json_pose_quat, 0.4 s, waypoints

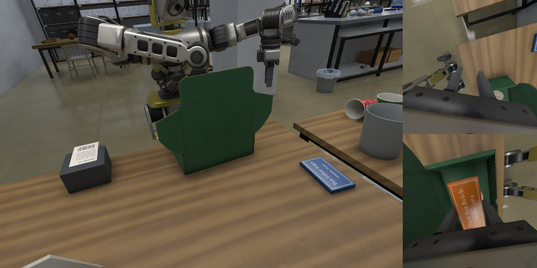R 459 -25 124, -1 -1 -100, -100 -5 1, 55. L 380 272 183, 0 2 -100, 88 -47 -1, 35. Base. Camera 1047 -221 448, -82 26 -51, 35 94 -8
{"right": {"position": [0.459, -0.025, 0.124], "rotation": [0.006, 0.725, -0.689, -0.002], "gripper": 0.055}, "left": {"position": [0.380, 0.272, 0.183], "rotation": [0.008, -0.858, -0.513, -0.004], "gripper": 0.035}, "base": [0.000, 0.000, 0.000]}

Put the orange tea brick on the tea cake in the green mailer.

{"right": {"position": [0.458, -0.004, 0.051], "rotation": [0.001, 0.727, -0.686, -0.002], "gripper": 0.047}, "left": {"rotation": [0.007, -0.858, -0.513, -0.004]}}
